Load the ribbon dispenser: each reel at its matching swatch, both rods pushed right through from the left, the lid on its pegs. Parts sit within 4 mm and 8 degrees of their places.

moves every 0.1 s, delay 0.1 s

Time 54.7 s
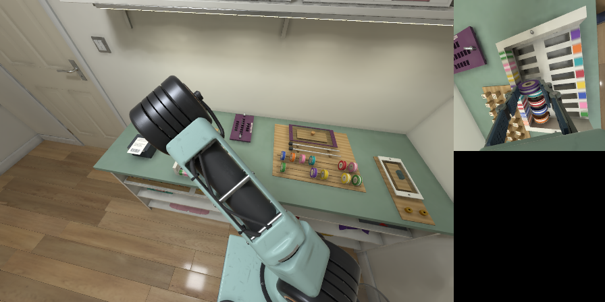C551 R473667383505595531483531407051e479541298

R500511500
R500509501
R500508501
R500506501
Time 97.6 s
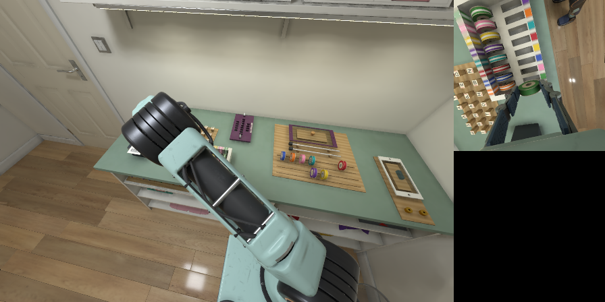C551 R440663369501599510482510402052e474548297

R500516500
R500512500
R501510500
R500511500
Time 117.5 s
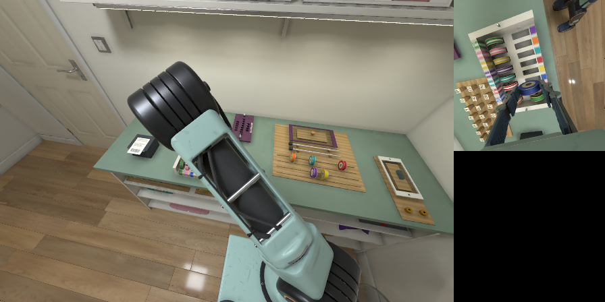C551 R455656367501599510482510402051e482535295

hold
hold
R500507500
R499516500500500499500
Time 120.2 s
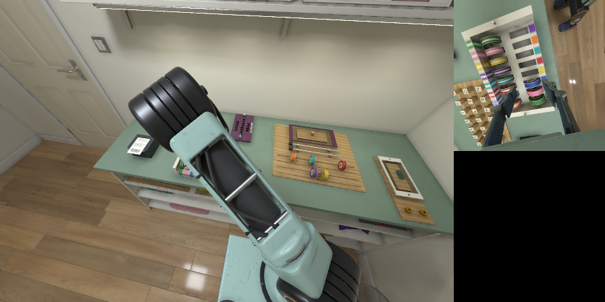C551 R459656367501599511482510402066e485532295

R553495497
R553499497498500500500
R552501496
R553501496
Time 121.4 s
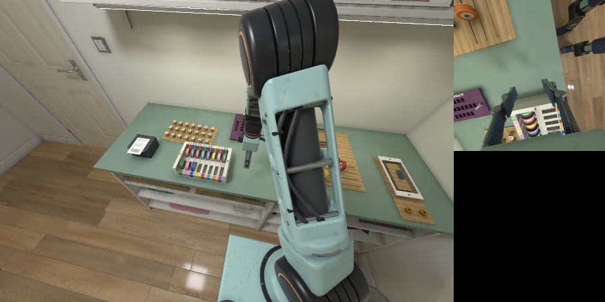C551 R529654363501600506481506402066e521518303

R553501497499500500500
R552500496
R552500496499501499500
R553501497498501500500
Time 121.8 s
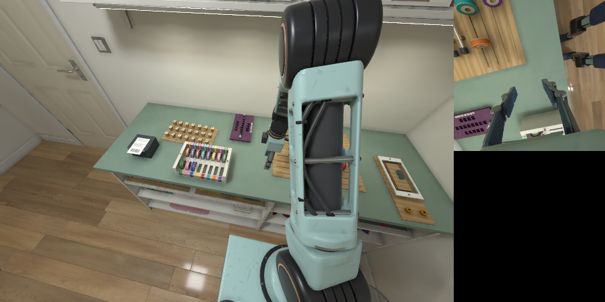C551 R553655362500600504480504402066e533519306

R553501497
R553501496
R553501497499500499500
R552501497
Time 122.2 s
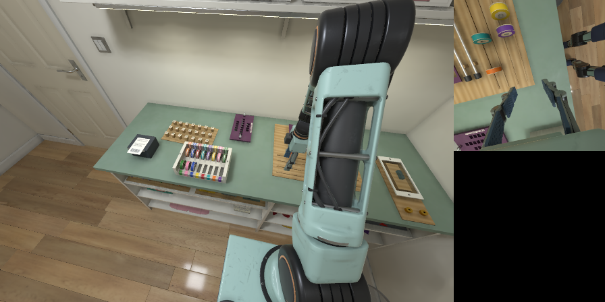C551 R576655361500600503480502402066e545521310

R553502497
R553503496499501500500
R553508496
R550512497
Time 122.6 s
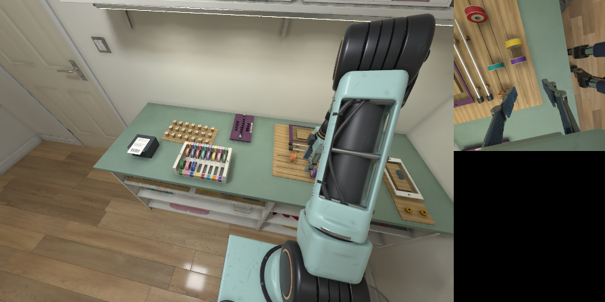C551 R600656360500600501479501402066e558527313

R548515497
R542517497
R533516498500500499500
R523512499
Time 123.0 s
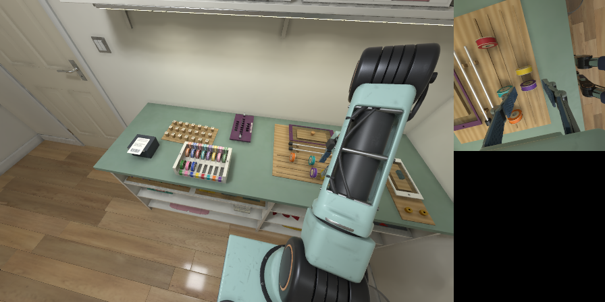C551 R620663358500600500479500402066e570536316

R511506500
R504502500
R500500500500500500500
hold
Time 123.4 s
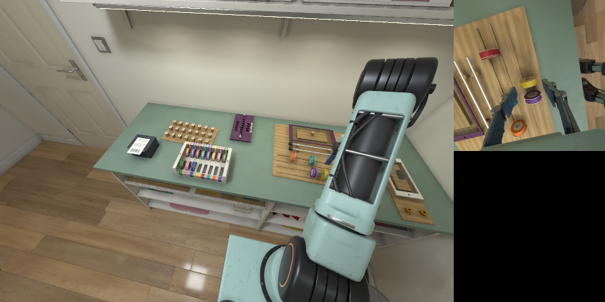C551 R624665358500600500479500402066e573538317

hold
R501510501
R502520502
R502523501
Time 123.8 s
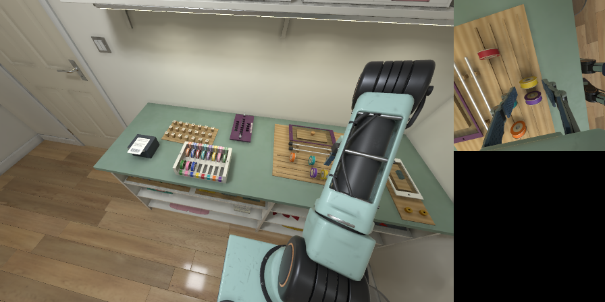C551 R625670359500600500479500402066e574541318

R501519500
R500512500
R500507500500499500460
R500502500500499500460
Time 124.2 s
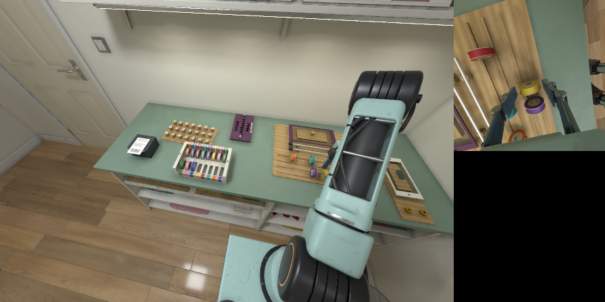C551 R625676359500600500480500402065e576545320

R500499500500500500460
R500499500500500500460
R500500500500500500490
R500500500500500500490
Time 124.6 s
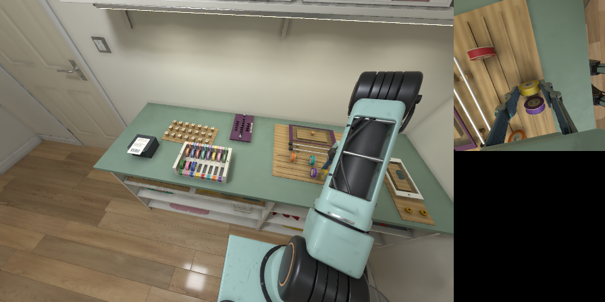C551 R625676359500600500480500402052e576545320

R500500500500500500490
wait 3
R500484500
R499468500
R492457500e481473491
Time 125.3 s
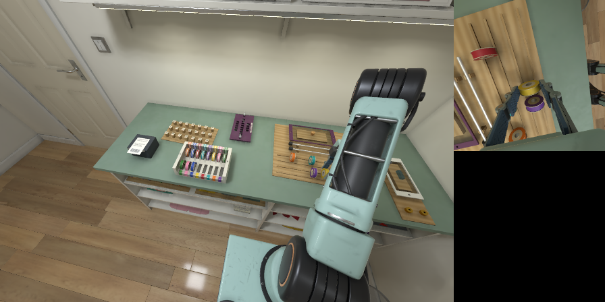C551 R625669359500600500480500402052e574541318

R482456501500500500500
R467466503
R455480502500500500500
R448491503
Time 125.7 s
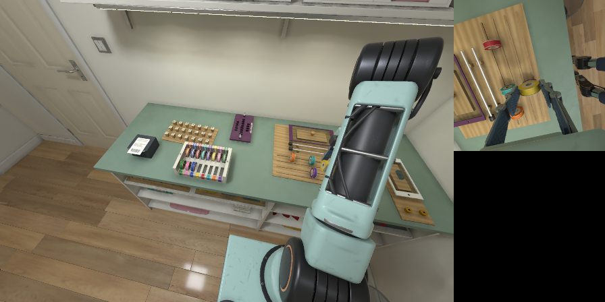C551 R611654359501600501480501402052e561528313

R446497503500500500500
R445500503
R446500503501500501500
R446500504
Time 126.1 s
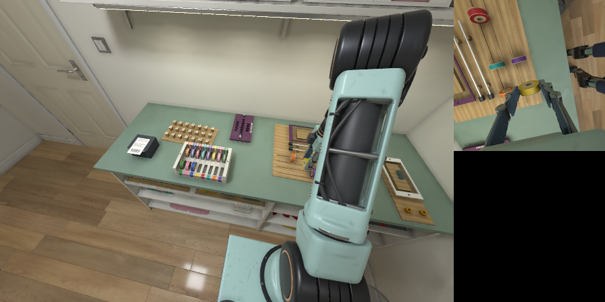C551 R588654360501600502480502402052e548522310

R445500503501500500500
R446500503501499500500
R447500503
R447500503501500501500
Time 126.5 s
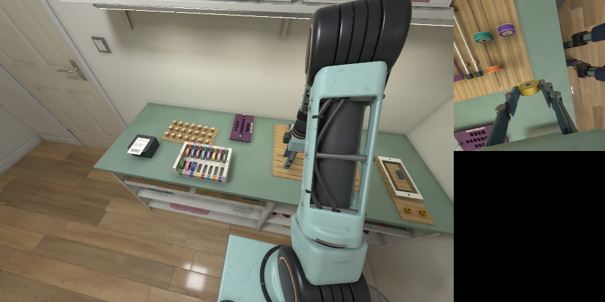C551 R563654361501600504481504402052e536519307

R447500503
R445500503501500500500
R446500503501499500500
R447500503501499500500
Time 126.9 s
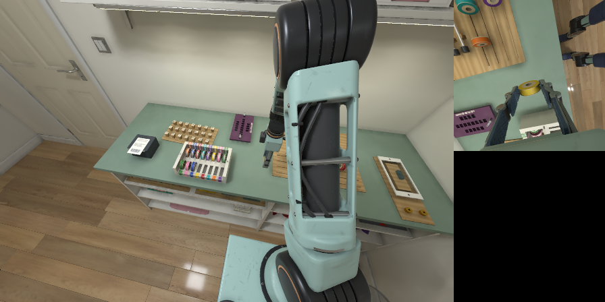C551 R539654362501600505481505402052e523518303

R446500503
R446501503501500500500
R447500504502500501500
R446500504502499501500
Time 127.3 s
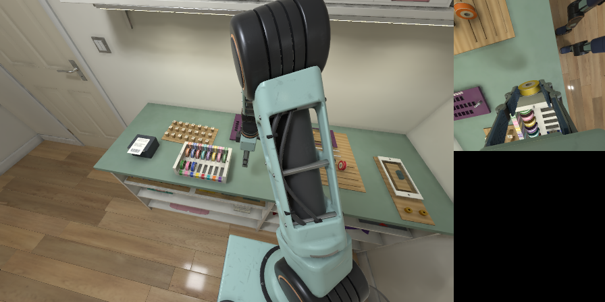C551 R515654363501600507481507402052e511519300

R447500503
R446500503501500500500
R446500503502500500500
R446501503
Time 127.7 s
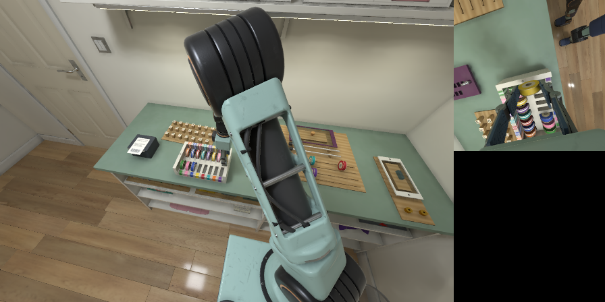C551 R491654364501600509481509402052e499523296

R447502503
R450503503501499501500
R455504503
R464504502
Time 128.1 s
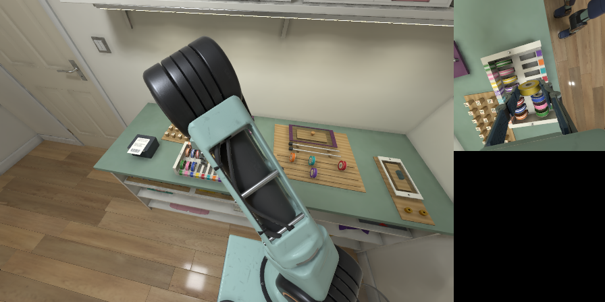C551 R469655365501600510482510402052e488529295

R474504502501500500500
R487502501
hold
hold
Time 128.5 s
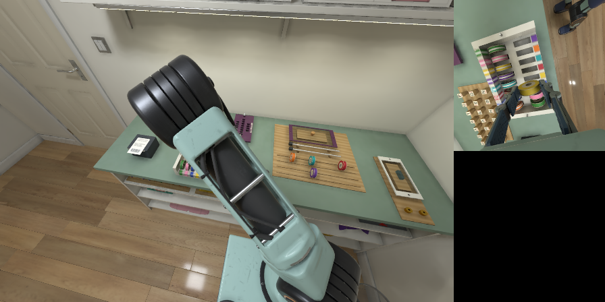C551 R462656365501599511482511402052e485532294

hold
R499508501
R499516501
R500522501
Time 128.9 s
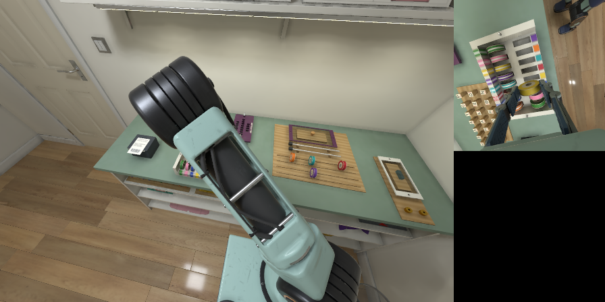C551 R462659366501599510482510402052e484534295

R501524500
R500520500
R500515499
R500512500
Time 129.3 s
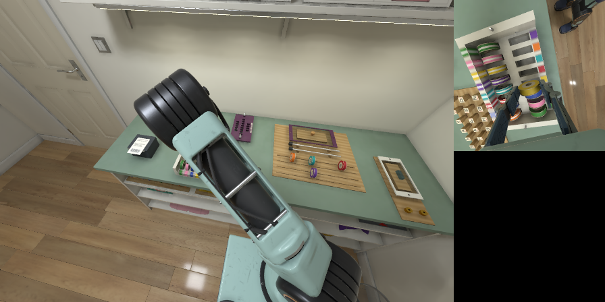C551 R462668366501599511482511402052e482539298

R501511500
R500511500
R500512500
R499509500
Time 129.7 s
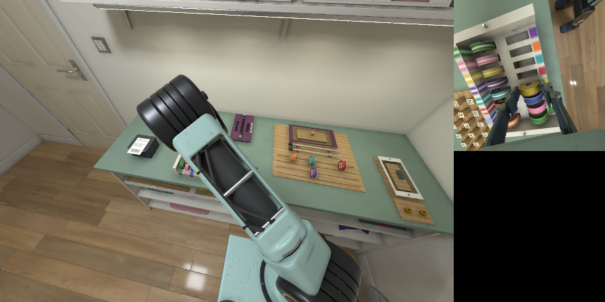C551 R462673366501599511482511402052e481542300

R499505500500500500510
R500501500500500500507
hold
hold
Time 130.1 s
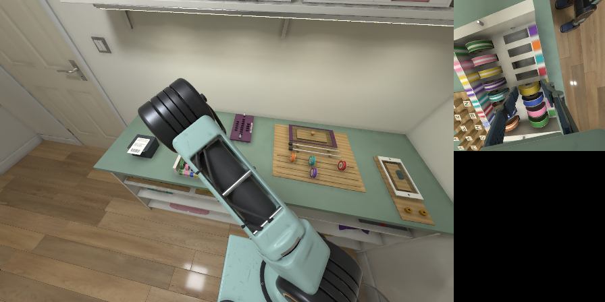C551 R462675366501599511482511402059e481543301

hold
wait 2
R500485500
R501469500500500500507
R506457500
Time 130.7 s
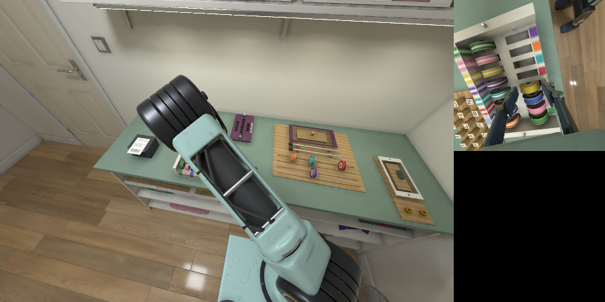C551 R462668366501599511482511402059e482538298

R515456500
R531468501500500500500
R545485501
R552495501
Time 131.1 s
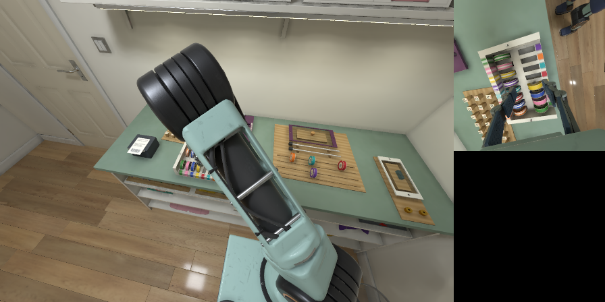C551 R475654366500599511482511402066e491527295

R554499501500500499500
R552500501
R553501501
R552501501500501500500
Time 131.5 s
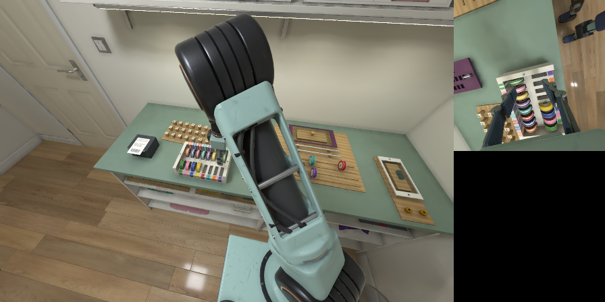C551 R498654367501599512482512402066e502522298

R552501501
R553500500501500499500
R553500500
R553500501
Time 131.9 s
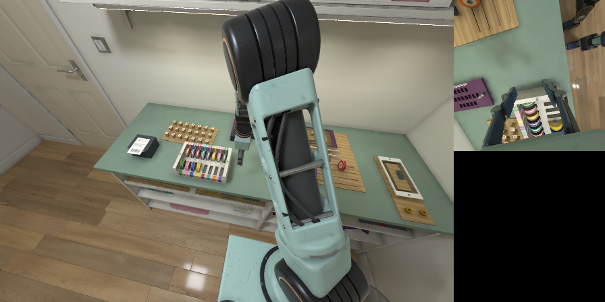C551 R522654368501599513482513402066e515519302

R553501501500501499500
R552501501
R552501501
R553500501501501500500
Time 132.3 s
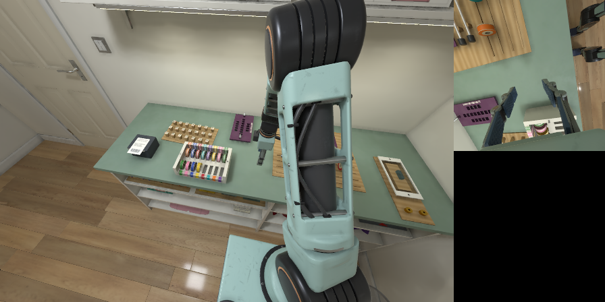C551 R542655368502599513481513403066e524518305

R553500501
R553500501
R552501501501500499500
R552501500
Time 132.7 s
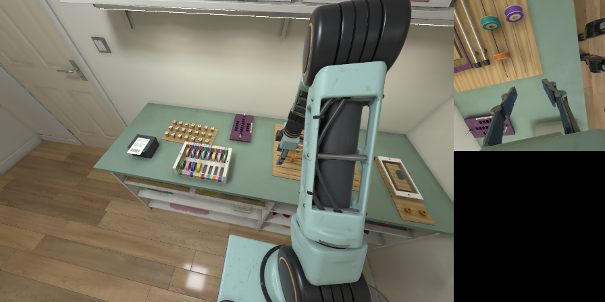C551 R569655369502599514481514403066e541520308

R552501501
R552501501
R552501501501501499500
R552501501
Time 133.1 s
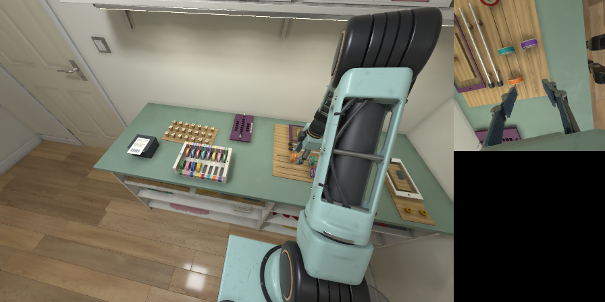C551 R592655370503599515480515403066e554523310

R553501501
R553501501
R553501501501501500500
R552502501
